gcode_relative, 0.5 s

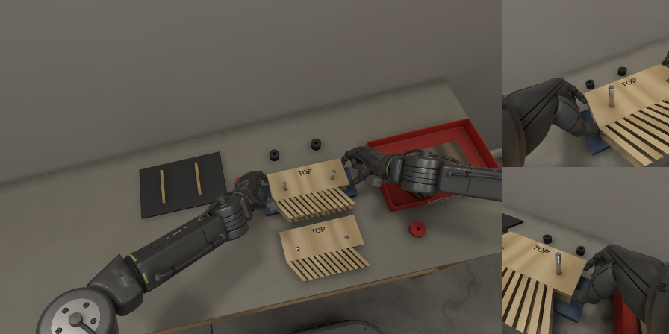R 565 -104 63, 1 47 -89, 100 -2 0, 27, tips 12 12 104, 13 67 105, 5 36 62, -8 34 56, -18 32 50. L 564 98 63, 1 -46 -89, -100 -2 0, 27, tips 12 -13 105, 13 -67 105, 6 -36 62, -8 -34 55, -18 -32 50. Base. Camera 268 114 814, 44 2 -90, -19 -97 -11

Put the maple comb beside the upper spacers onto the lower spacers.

T1 G91 G1 X0.5 Y-14.1 Z-3.3 A0.0 B0.0 C0.0 S24.2
T1 M100 (thumb) -1.1 0.4 -0.7
T2 G91 G1 X0.6 Y14.5 Z-3.4 A0.0 B0.0 C0.0 S25.0
T2 M100 (index) -0.1 0.3 0.9
